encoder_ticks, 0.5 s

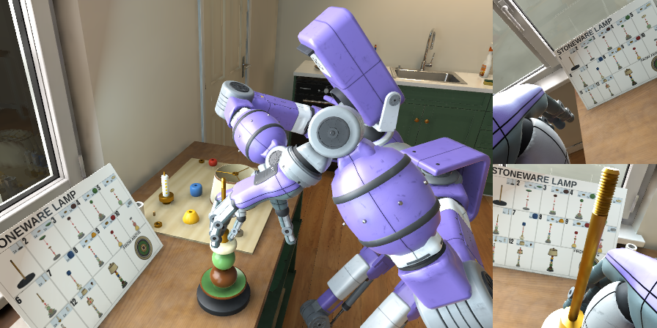R joints 138 18 -103 123 65 -100 160, 478 2 201, 30 26 -92, 66 -75 0, 20, tips 14 28 124, 24 63 125, 6 63 125, -10 43 56. L joints 111 55 -36 109 83 -102 22, 493 230 362, 0 0 -100, -91 42 0, 96, tips 15 12 123, 21 -106 124, 4 -106 125, -13 -107 122. Torso joints 373. Base. Camera 675 669 722, -31 -84 -44, -94 34 3
3621,2249,881,3445,2788,916,3868,20,14,28,124,24,63,125,6,63,125,-10,43,56,3316,2671,1636,3288,2994,888,2303,96,15,12,123,21,-106,124,4,-106,125,-13,-107,122,373,0,0,2048

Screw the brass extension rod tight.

3626,2411,861,3517,2678,1173,3532,28,13,25,124,24,67,125,6,67,125,-10,43,56,3319,2669,1636,3287,2995,886,2303,96,15,12,123,21,-106,124,4,-106,125,-13,-107,122,372,0,0,2048
